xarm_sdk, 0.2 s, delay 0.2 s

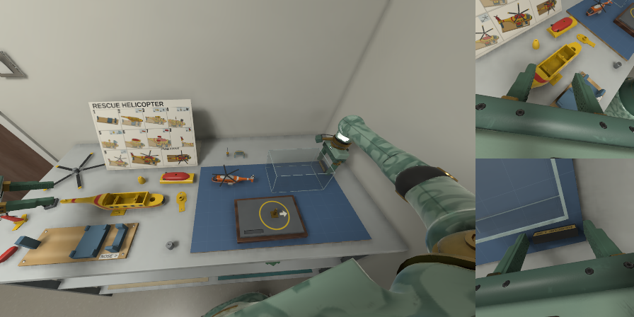R 474 -561 829, 2 10 -99, 95 -31 -1, 83. L 542 400 990, 28 -77 -58, -94 -35 0, 56. Base. Head -19 46. Camera 143 -26 1376, 66 -23 -72, -32 -95 0
right.set_servo_cartesian([474.0, -560.8, 829.1, -179.5, -5.7, 72.0])
right.set_gripper_position(639)
left.set_servo_cartesian([542.4, 400.5, 989.8, 179.8, -54.8, -69.4])
left.set_gripper_position(432)
base.move(0.0, 0.0, 0.0)
head.move(-18.9, 45.9)

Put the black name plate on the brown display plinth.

right.set_servo_cartesian([474.1, -560.5, 828.7, -179.5, -5.7, 72.0])
right.set_gripper_position(178)
left.set_servo_cartesian([542.2, 400.6, 989.8, 179.8, -54.8, -69.4])
base.move(0.2, 0.1, 0.0)
head.move(-18.8, 45.9)
